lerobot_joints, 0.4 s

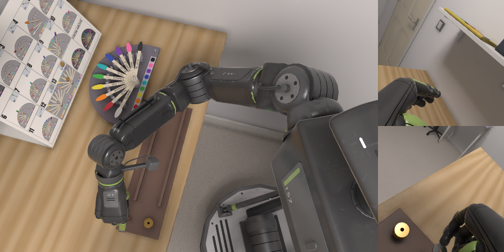R joints 37 34 -40 97 73 -76 -41, 457 -117 65, 0 0 -100, 19 98 0, 6, tips 18 31 107, 18 60 108, 7 43 67, -10 41 60, -21 40 55. L joints 62 41 -43 139 22 -99 136, 492 131 412, 70 -62 -35, -65 -76 3, 96, tips 15 12 123, 21 -106 124, 4 -106 125, -13 -107 122, -28 -104 102. Torso joints 472. Base. Camera 309 59 1035, -6 -37 -93, -98 18 -1
{"right_j1.pos": 36.7, "right_j2.pos": 34.2, "right_j3.pos": -40.1, "right_j4.pos": 96.6, "right_j5.pos": 73.0, "right_j6.pos": -75.8, "right_j7.pos": -41.4, "right_grip.pos": 6, "right_thumb_x.pos": 17.9, "right_thumb_y.pos": 30.8, "right_thumb_z.pos": 107.1, "right_index_x.pos": 18.0, "right_index_y.pos": 60.4, "right_index_z.pos": 107.9, "right_middle_x.pos": 6.8, "right_middle_y.pos": 43.5, "right_middle_z.pos": 67.1, "right_ring_x.pos": -9.8, "right_ring_y.pos": 40.6, "right_ring_z.pos": 59.9, "right_little_x.pos": -21.4, "right_little_y.pos": 40.1, "right_little_z.pos": 54.5, "left_j1.pos": 61.8, "left_j2.pos": 41.3, "left_j3.pos": -42.7, "left_j4.pos": 139.4, "left_j5.pos": 21.8, "left_j6.pos": -98.7, "left_j7.pos": 136.5, "left_grip.pos": 100, "left_thumb_x.pos": 15.0, "left_thumb_y.pos": 12.0, "left_thumb_z.pos": 123.1, "left_index_x.pos": 21.1, "left_index_y.pos": -105.6, "left_index_z.pos": 124.2, "left_middle_x.pos": 4.0, "left_middle_y.pos": -106.2, "left_middle_z.pos": 125.3, "left_ring_x.pos": -12.6, "left_ring_y.pos": -106.9, "left_ring_z.pos": 121.5, "left_little_x.pos": -28.2, "left_little_y.pos": -104.4, "left_little_z.pos": 102.2, "t1.pos": 471.9, "forward.pos": 0.0, "left.pos": 0.0, "turn_left.pos": 0.0}

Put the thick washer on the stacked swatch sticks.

{"right_j1.pos": 32.5, "right_j2.pos": 47.9, "right_j3.pos": -31.4, "right_j4.pos": 98.0, "right_j5.pos": 85.2, "right_j6.pos": -78.8, "right_j7.pos": -51.4, "right_grip.pos": 0, "right_thumb_x.pos": 17.9, "right_thumb_y.pos": 38.8, "right_thumb_z.pos": 103.1, "right_index_x.pos": 19.0, "right_index_y.pos": 52.4, "right_index_z.pos": 104.0, "right_middle_x.pos": 6.8, "right_middle_y.pos": 44.0, "right_middle_z.pos": 63.8, "right_ring_x.pos": -9.8, "right_ring_y.pos": 41.8, "right_ring_z.pos": 57.5, "right_little_x.pos": -21.4, "right_little_y.pos": 41.1, "right_little_z.pos": 52.6, "left_j1.pos": 61.8, "left_j2.pos": 41.3, "left_j3.pos": -42.7, "left_j4.pos": 139.4, "left_j5.pos": 21.8, "left_j6.pos": -98.7, "left_j7.pos": 136.5, "left_grip.pos": 100, "left_thumb_x.pos": 15.0, "left_thumb_y.pos": 12.0, "left_thumb_z.pos": 123.1, "left_index_x.pos": 21.1, "left_index_y.pos": -105.6, "left_index_z.pos": 124.2, "left_middle_x.pos": 4.0, "left_middle_y.pos": -106.2, "left_middle_z.pos": 125.3, "left_ring_x.pos": -12.6, "left_ring_y.pos": -106.9, "left_ring_z.pos": 121.5, "left_little_x.pos": -28.2, "left_little_y.pos": -104.4, "left_little_z.pos": 102.2, "t1.pos": 471.9, "forward.pos": 0.0, "left.pos": 0.0, "turn_left.pos": 0.0}
